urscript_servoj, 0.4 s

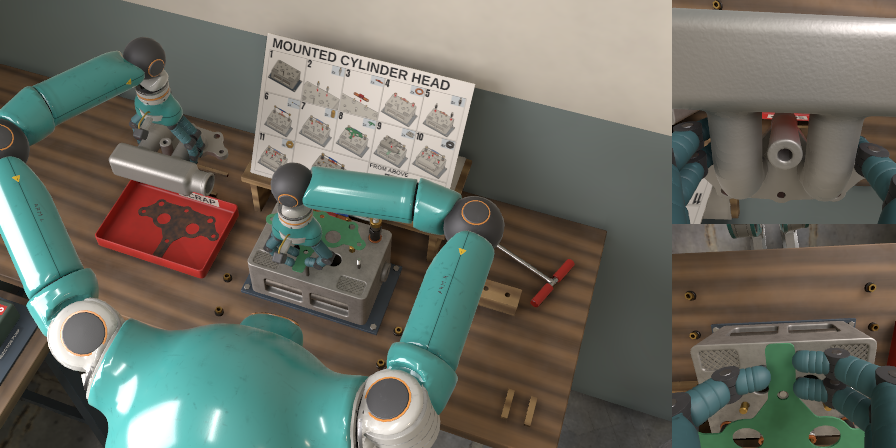R joints 103 35 -74 108 96 -89 8, 370 18 205, 0 0 -100, 8 100 0, 16, tips 0 -19 130, 12 14 130, -12 14 131. L joints 121 74 -108 86 -64 82 114, 516 326 274, 0 0 -100, 10 100 0, 101, tips 0 60 146, 12 -58 147, -12 -57 147. Torso joints 470. Base. Camera -427 -299 1531, 55 17 -82, 27 -96 -2
servoj([1.8047, 0.6175, -1.2862, 1.8764, 1.6776, -1.5453, 0.1455]) # right
rq_move(223) # right
set_thumb([0.000, -0.019, 0.130]) # right
set_index([0.012, 0.014, 0.130]) # right
set_middle([-0.012, 0.014, 0.131]) # right
servoj([2.1168, 1.2928, -1.8847, 1.4999, -1.1256, 1.4229, 1.9925]) # left
rq_move(52) # left
set_thumb([0.000, 0.060, 0.146]) # left
set_index([0.012, -0.058, 0.147]) # left
set_middle([-0.012, -0.057, 0.147]) # left
set_torso([0.470])
set_base([0.000, 0.000, 0.0000])

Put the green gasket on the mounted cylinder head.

servoj([1.7925, 0.6133, -1.2957, 1.8816, 1.6617, -1.5353, 0.1510]) # right
rq_move(253) # right
set_thumb([0.000, -0.012, 0.127]) # right
set_index([0.012, 0.009, 0.128]) # right
set_middle([-0.012, 0.007, 0.127]) # right
servoj([2.1199, 1.2935, -1.8832, 1.4998, -1.1240, 1.4271, 1.9930]) # left
rq_move(82) # left
set_thumb([0.000, 0.025, 0.144]) # left
set_index([0.012, -0.026, 0.147]) # left
set_middle([-0.012, -0.029, 0.147]) # left
set_base([0.000, 0.000, 0.0001])
